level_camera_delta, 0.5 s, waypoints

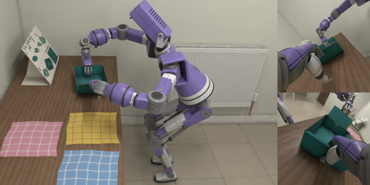R -291 1026 1833, 0 100 2, 25 2 -97, 3, tips 15 39 123, 21 57 125, 4 57 123, -12 58 122. L -191 943 1454, -14 92 37, 32 39 -86, 77, tips 15 -1 124, 21 -93 125, 4 -94 125, -13 -93 122. Base. Camera 1051, 3 54 84, 100 -6 0

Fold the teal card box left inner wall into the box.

R500503500500500500497t500526488i499484493m501490495r500497498 L488479543503502501501t500500500i500500500m500500501r500500500 B500500500
